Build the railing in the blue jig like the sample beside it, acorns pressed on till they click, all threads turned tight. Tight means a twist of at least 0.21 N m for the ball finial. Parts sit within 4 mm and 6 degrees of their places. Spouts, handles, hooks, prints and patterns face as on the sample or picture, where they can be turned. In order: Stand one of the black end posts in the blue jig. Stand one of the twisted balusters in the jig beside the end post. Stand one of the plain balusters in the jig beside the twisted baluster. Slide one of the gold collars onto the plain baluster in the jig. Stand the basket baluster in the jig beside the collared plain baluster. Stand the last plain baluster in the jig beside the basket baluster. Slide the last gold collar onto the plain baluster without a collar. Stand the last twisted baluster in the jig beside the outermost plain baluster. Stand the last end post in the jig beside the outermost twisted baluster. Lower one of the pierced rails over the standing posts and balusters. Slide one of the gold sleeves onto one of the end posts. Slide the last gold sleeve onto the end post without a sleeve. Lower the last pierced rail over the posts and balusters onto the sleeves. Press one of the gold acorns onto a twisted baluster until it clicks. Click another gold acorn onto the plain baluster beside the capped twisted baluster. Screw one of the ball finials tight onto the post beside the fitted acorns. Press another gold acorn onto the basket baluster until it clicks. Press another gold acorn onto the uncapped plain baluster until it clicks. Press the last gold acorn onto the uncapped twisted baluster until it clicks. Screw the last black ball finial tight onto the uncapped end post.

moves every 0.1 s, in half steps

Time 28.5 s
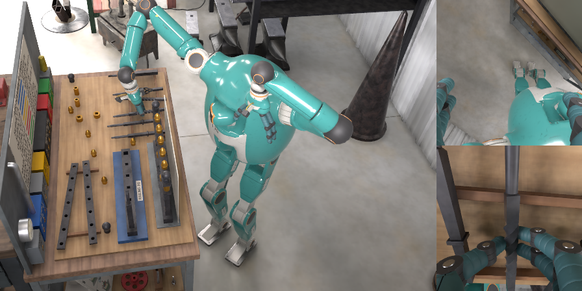C547 R443890660523597506470501595009t500488643i512514646m488515646e448788714 L552793546500600500423500564126t500575645i512426647m488426647e614769523

Rt500498500i500503500m500503500
Rt500498500i500504500m500504500
Rt500492501i500509500m500508500
Rt500487501i500509500m500508500
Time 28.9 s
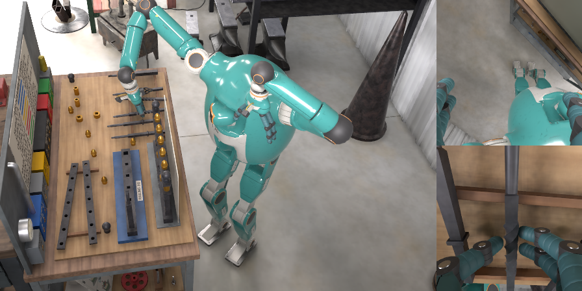C547 R443890660523597506470501595021t500482644i512520646m488520646e448788714 L552793546500600500423500564126t500575645i512426647m488426647e614769523

Rt500490501
Rt500494501
Rt500498501
R500500502496500502500
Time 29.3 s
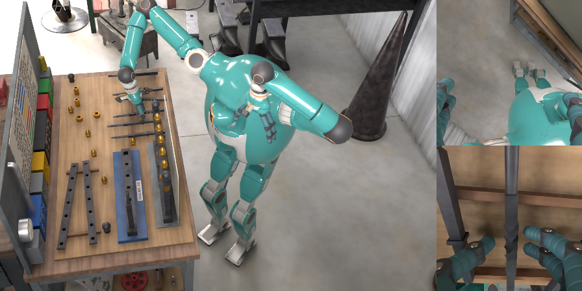C547 R443890660523597506470501595034t500474645i512525646m488525646e448788714 L552793546500600500423500564126t500575645i512426647m488426647e614769523

R500498504488504501500
R500496506482508503500
R499498508478508502500
R498498506482504501500
